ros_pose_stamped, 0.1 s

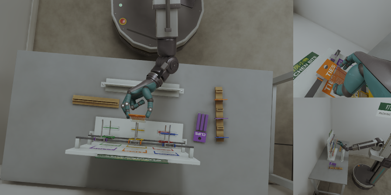R 748 160 1061, 91 34 26, 35 -94 0, 52, tips 15 13 122, 23 79 123, 6 79 123, -8 29 65, -17 31 57. Base. Camera 777 204 2066, -9 -3 -99, -34 94 0
pose: {position: {x: 0.7476, y: 0.1604, z: 1.0611}, orientation: {x: -0.599, y: -0.107, z: -0.781, w: 0.142}}
gripper: {position: 0.0516}
thumb: {thumb_x: 0.0149, thumb_y: 0.0126, thumb_z: 0.1223}
index: {index_x: 0.0234, index_y: 0.0790, index_z: 0.1227}
middle: {middle_x: 0.0059, middle_y: 0.0793, middle_z: 0.1229}
ring: {ring_x: -0.0077, ring_y: 0.0286, ring_z: 0.0648}
little: {little_x: -0.0169, little_y: 0.0309, little_z: 0.0568}
base: {forward: 0.0000, left: 0.0000, turn_left: 0.000}

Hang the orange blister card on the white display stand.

pose: {position: {x: 0.7484, y: 0.1609, z: 1.0615}, orientation: {x: -0.603, y: -0.108, z: -0.778, w: 0.141}}
gripper: {position: 0.0366}
thumb: {thumb_x: 0.0160, thumb_y: 0.0245, thumb_z: 0.1201}
index: {index_x: 0.0228, index_y: 0.0706, index_z: 0.1220}
middle: {middle_x: 0.0056, middle_y: 0.0721, middle_z: 0.1217}
ring: {ring_x: -0.0079, ring_y: 0.0284, ring_z: 0.0641}
little: {little_x: -0.0164, little_y: 0.0309, little_z: 0.0574}
base: {forward: 0.0000, left: -0.0001, turn_left: 0.000}
